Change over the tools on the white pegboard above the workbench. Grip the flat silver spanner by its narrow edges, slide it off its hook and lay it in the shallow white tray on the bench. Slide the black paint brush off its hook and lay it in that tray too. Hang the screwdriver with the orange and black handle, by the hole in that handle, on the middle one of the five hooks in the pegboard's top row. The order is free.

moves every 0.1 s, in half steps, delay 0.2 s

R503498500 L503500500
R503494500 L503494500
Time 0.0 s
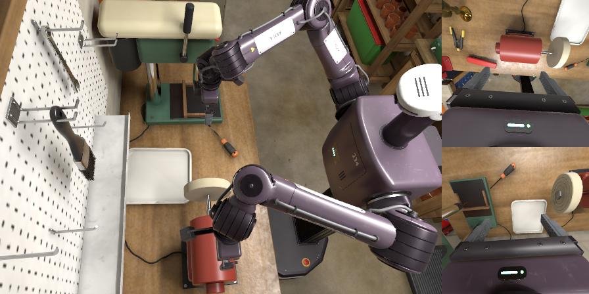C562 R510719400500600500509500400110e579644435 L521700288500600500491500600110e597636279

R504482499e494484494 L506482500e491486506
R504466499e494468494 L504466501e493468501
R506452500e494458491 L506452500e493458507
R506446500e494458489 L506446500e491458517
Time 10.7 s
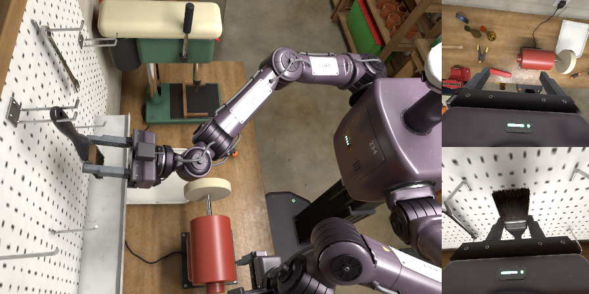C562 R452641317406468491509500400051e556656399 L530679258474597498491500600110e621621249

R573528535497512491500
R569552545496520484500
R559572555496526479500 L506498500
R549584561496528476500
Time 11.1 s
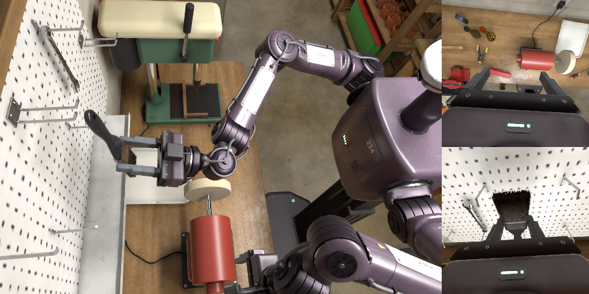C562 R466650324403475498503498400050e554657409 L529679259474597498491500600110e622621249

R542590566498528475500
R542590568499526473500
R543592570499522473500 L504498504
R544592568500518475500
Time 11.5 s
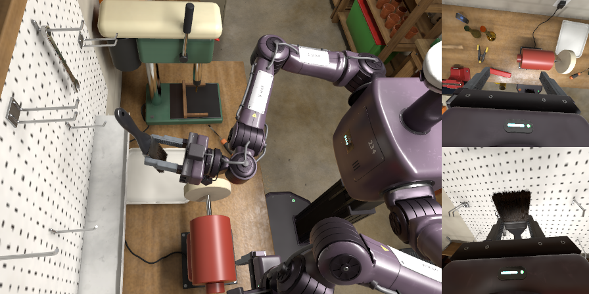C562 R476669336402493517483498401050e552672416 L529679258474597498491500600110e622621249

R544592566503516475500
R540592564503512472500 L504498501
R533596563503510472500
R530598563503508472500
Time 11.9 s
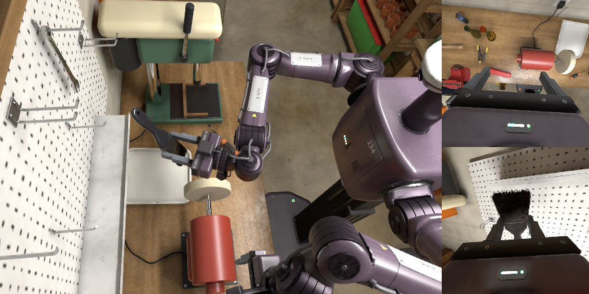C562 R486692352406515530470505405050e554687424 L530679258474597498491500600110e622621249

R529598561503506472500
R525598560502502470500
R522598557500500472500 L504498504
R518600555500498472500
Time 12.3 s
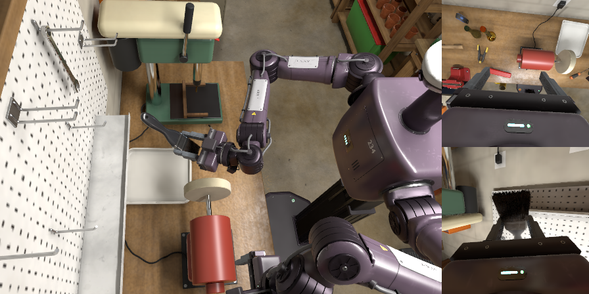C562 R491711363411532534469513406050e561702434 L529679258475597498491500600110e622621249

R512602552499494470500
R506604550498492469500
R502604545495492469500
R497604542492492469500
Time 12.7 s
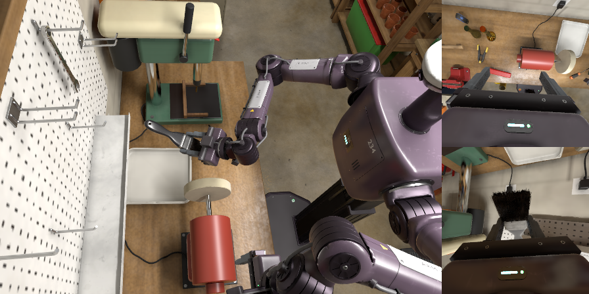C562 R494734374420551531475519405050e573716442 L530679258474597498491500600110e622621249

R490604538492490469500
R484604535492488469500
R478604529489490469500e542554448
R471602525486490469500e521538438
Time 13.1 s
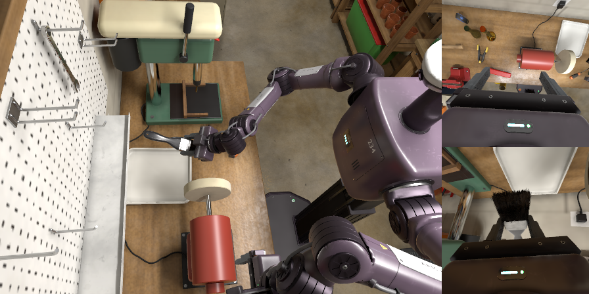C562 R492757383433571523487519403050e587732439 L530679259474597498491500600110e622621249

R464600518485490470500
R460598514485492470500
R457590511486492472500
R459580507486494474500
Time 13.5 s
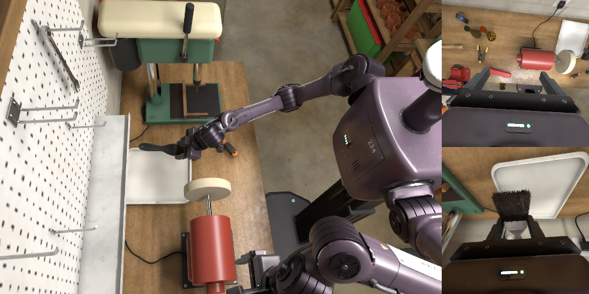C562 R484781388451587510498511401050e588738425 L530679258474597498491500600110e622621249

R469558502488496481500
R479534501492498489500
R490512504497498494500
hold
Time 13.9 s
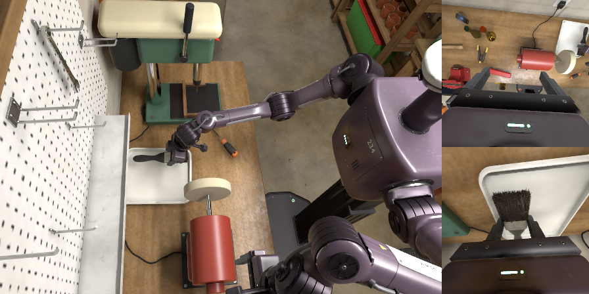C562 R476798389468595500503501400050e578731416 L529679258474597498491500600110e622621249

hold
R501496501
R501498501
hold
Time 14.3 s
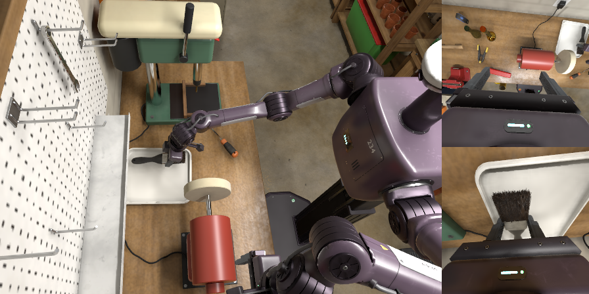C562 R475798390469595499504500400050e577730415 L530679258474597498491500600110e622621249

hold
hold
R503496500
hold
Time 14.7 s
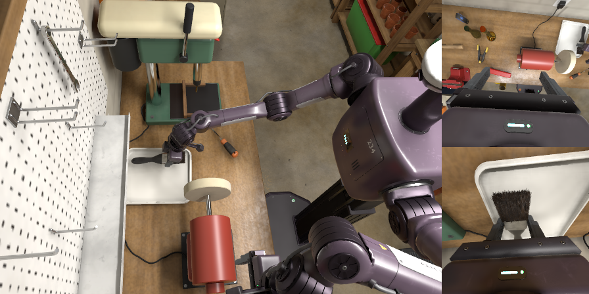C562 R475799389469595499504501400050e577730415 L529679258474597498491500600110e622621249

hold
hold
R503514500
R504530499
R506538500499500501500
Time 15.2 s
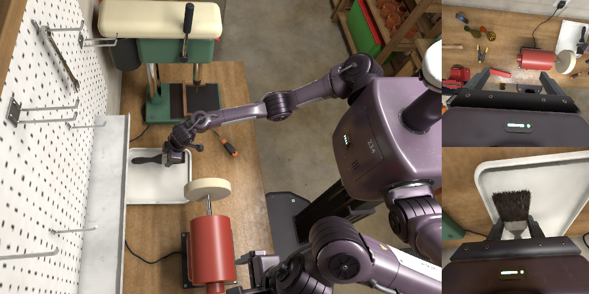C562 R475800389469595499504501400050e576730415 L530679258474597498491500600110e622621249

R503536500
R504530501
R506522500500500500516
R508516503
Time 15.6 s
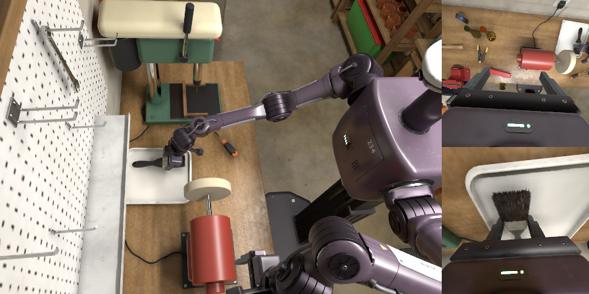C562 R475807389467595499504500400050e576730414 L530679258474597498491500600110e622621249

hold
hold
hold
hold
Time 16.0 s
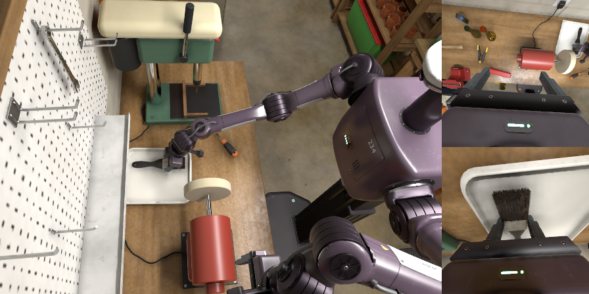C562 R475810389468595499504500400064e575729413 L530679258474597498491500600110e622621249

hold
hold
hold
R504478501
